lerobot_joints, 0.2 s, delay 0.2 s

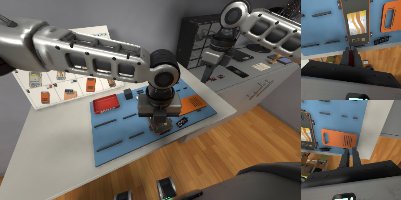R joints 81 67 -67 108 91 -105 9, 407 -328 140, 0 0 -100, 50 -86 0, 11. L joints 103 -3 -100 103 100 -77 -91, 296 -91 79, 1 0 -100, -24 -97 -1, 12. Torso joints 383. Base. Head -15 47. Camera 117 -20 405, 65 -17 -74, -26 -97 0
{"right_j1.pos": 81.2, "right_j2.pos": 67.5, "right_j3.pos": -67.4, "right_j4.pos": 107.7, "right_j5.pos": 91.2, "right_j6.pos": -104.9, "right_j7.pos": 9.4, "right_grip.pos": 10, "left_j1.pos": 102.9, "left_j2.pos": -3.1, "left_j3.pos": -100.0, "left_j4.pos": 102.6, "left_j5.pos": 100.0, "left_j6.pos": -77.2, "left_j7.pos": -90.5, "left_grip.pos": 11, "t1.pos": 383.3, "forward.pos": 0.0, "left.pos": 0.0, "turn_left.pos": 0.0, "pan.pos": -14.9, "tilt.pos": 47.5}

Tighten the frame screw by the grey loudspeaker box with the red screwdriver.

{"right_j1.pos": 81.3, "right_j2.pos": 67.4, "right_j3.pos": -67.3, "right_j4.pos": 107.6, "right_j5.pos": 91.3, "right_j6.pos": -105.0, "right_j7.pos": 9.4, "right_grip.pos": 10, "left_j1.pos": 100.1, "left_j2.pos": -2.6, "left_j3.pos": -98.1, "left_j4.pos": 102.5, "left_j5.pos": 98.2, "left_j6.pos": -79.6, "left_j7.pos": -136.8, "left_grip.pos": 0, "t1.pos": 382.5, "forward.pos": -0.1, "left.pos": 0.0, "turn_left.pos": 0.0, "pan.pos": -15.0, "tilt.pos": 47.4}
